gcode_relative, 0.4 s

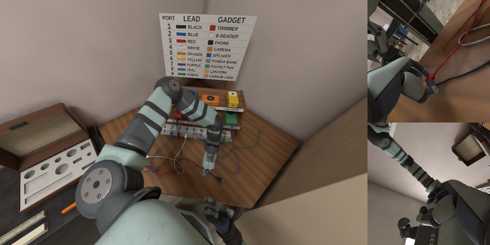R 230 7 1012, 13 1 99, -20 98 2, 14, tips 15 21 91, 14 58 92, 6 36 62, -9 34 55. L 364 127 826, 0 0 -100, 88 47 0, 1, tips 15 -31 90, 15 -53 91, 6 -37 54, -8 -35 48. Base. Head 40 49. Camera 112 50 1462, 50 42 -76, 64 -77 0

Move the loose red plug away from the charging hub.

T1 G91 G1 X0.0 Y0.0 Z0.0 A0.0 B0.0 C0.0 S14.0
T2 G91 G1 X-1.3 Y-1.0 Z5.1 A0.0 B0.0 C0.0 S0.0
T2 M100 (middle) 0.0 -0.5 -1.1
T2 M100 (ring) 0.0 -1.0 -0.7
